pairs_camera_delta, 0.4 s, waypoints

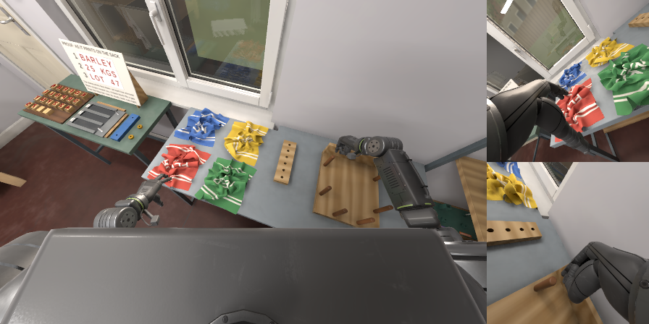R 417 -46 716, 0 47 88, -18 -87 47, 0, tips 18 37 67, 14 44 106, 5 36 63, -8 33 55, -19 32 50. L -297 110 614, 3 28 96, -13 95 -27, 81, tips 13 11 103, 20 -89 104, 5 -90 105, -8 -33 56, -18 -33 50. Base. Head 0 62. Camera 761, 0 -47 -88

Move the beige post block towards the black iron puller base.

R: position x=+0 y=-3 z=-7 rotation rx=+0.0 ry=-0.1 rz=+0.0 thumb thumb_x=-1 thumb_y=+0 thumb_z=+0 index index_x=+1 index_y=-4 index_z=-1 middle middle_x=+0 middle_y=+0 middle_z=+1 ring ring_x=+0 ring_y=+0 ring_z=+1 little little_x=+0 little_y=+0 little_z=+0 | L: position x=+0 y=+0 z=+0 rotation rx=+0.1 ry=+0.0 rz=+0.0 thumb thumb_x=+0 thumb_y=+0 thumb_z=+0 index index_x=+0 index_y=+0 index_z=+0 middle middle_x=+0 middle_y=+0 middle_z=+0 ring ring_x=+0 ring_y=+0 ring_z=+0 little little_x=+0 little_y=+0 little_z=+0 | base forward=+0 left=+0 turn_left=+0.0
